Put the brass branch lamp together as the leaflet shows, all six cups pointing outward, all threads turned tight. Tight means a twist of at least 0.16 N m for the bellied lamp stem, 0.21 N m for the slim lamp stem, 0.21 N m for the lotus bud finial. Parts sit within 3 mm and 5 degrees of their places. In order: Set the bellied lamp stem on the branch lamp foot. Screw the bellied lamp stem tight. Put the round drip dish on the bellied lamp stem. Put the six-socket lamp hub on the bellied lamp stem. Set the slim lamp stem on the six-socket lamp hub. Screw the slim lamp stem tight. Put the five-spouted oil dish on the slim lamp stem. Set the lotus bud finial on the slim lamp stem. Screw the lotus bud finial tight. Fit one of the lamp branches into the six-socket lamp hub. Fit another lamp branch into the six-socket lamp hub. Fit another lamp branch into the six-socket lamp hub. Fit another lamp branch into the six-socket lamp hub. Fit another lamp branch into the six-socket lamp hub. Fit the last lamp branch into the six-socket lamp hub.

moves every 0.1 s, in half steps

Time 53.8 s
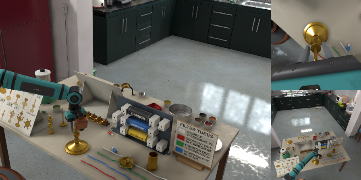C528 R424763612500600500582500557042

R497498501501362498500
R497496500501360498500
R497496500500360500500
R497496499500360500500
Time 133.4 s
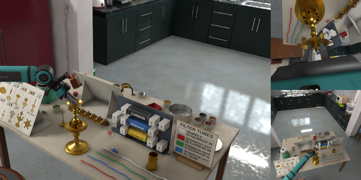C528 R425716613565576509486500599030

hold
hold
R494488497
R486474496
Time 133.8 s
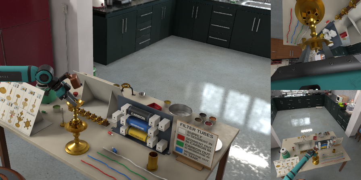C528 R425716613564576509486500599042

R475460503500496500500
R465450517500488500500
R457450546498478502503
R452458583496470501500
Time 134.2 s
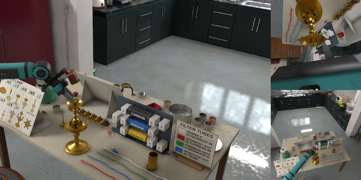C528 R421710615563576512481500598045

R451474615495468503500
R456492635495466503500
R458510646497468503503
R461524649499468504500
